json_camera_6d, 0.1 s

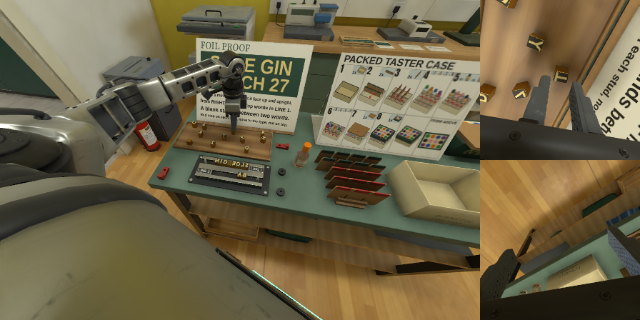R 418 155 128, 0 62 79, -85 -41 32, 110. L -22 -138 615, 1 61 79, 2 -79 61, 25. Base. Head 31 52. Camera 452, 0 -62 -79
{"right": {"position": [0.418, 0.155, 0.128], "rotation": [-0.522, 0.672, -0.525, -0.853, -0.411, 0.322], "gripper": 0.110}, "left": {"position": [-0.022, -0.138, 0.615], "rotation": [-1.000, -0.015, 0.018, 0.023, -0.788, 0.615], "gripper": 0.025}, "base": [0.000, 0.000, 0.000], "head": [0.550, 0.907]}

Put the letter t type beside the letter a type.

{"right": {"position": [0.418, 0.155, 0.129], "rotation": [-0.522, 0.672, -0.525, -0.853, -0.411, 0.322], "gripper": 0.110}, "left": {"position": [-0.022, -0.135, 0.619], "rotation": [-1.000, -0.015, 0.018, 0.023, -0.788, 0.615], "gripper": 0.025}, "base": [0.000, 0.000, 0.000], "head": [0.549, 0.907]}
